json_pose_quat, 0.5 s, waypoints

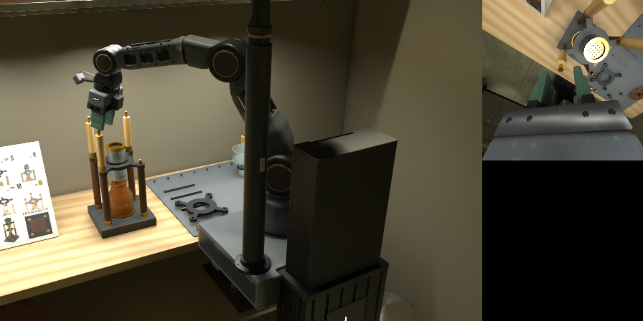R 455 355 370, 19 16 -97, 66 -75 0, 36. Base. Camera -929 735 880, 78 -47 -41, -51 -86 2
{"arm": {"position": [0.455, 0.355, 0.370], "rotation": [0.042, -0.929, -0.350, -0.116], "gripper": 0.036}, "base": [0.000, 0.000, 0.000]}

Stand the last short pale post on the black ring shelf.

{"arm": {"position": [0.484, 0.256, 0.374], "rotation": [0.036, -0.950, -0.281, -0.131], "gripper": 0.044}}
